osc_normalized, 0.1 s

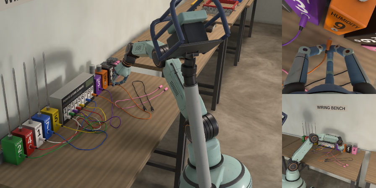R 571 -370 49, 46 -1 -89, -9 -99 -4, 5, tips 0 -16 145, 7 5 146, -3 6 142. Base. Camera -301 1491 1005, 32 -84 -45, -93 -37 3

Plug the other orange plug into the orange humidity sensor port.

[0.004, 0.001, 0.000, 0.008, -0.004, 0.002, 0.80, 0.000, 0.000, 0.000, 0.000, 0.000, 0.000, 0.000, 0.000, 0.000, 0.000, 0.000, 0.000]
